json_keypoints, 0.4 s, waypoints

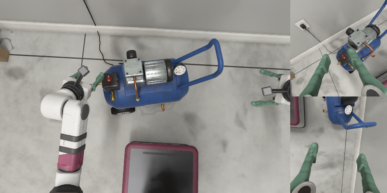R 433 -300 651, 27 24 -93, 96 -19 22, 100. L 453 292 640, 68 -22 -70, -31 -95 0, 46. Camera 245 94 1352, 19 1 -98, 6 -100 0
{"right": {"points": [401.0, -328.5, 763.0, 375.7, -288.8, 637.4, 490.4, -311.7, 664.3]}, "left": {"points": [372.0, 318.2, 724.9, 442.9, 260.7, 640.3, 463.3, 323.4, 640.5]}}

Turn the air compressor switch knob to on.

{"right": {"points": [400.8, -328.6, 662.7, 375.5, -288.8, 537.1, 490.1, -311.8, 564.0]}, "left": {"points": [372.5, 318.4, 624.6, 443.4, 260.9, 540.0, 463.8, 323.6, 540.2]}}
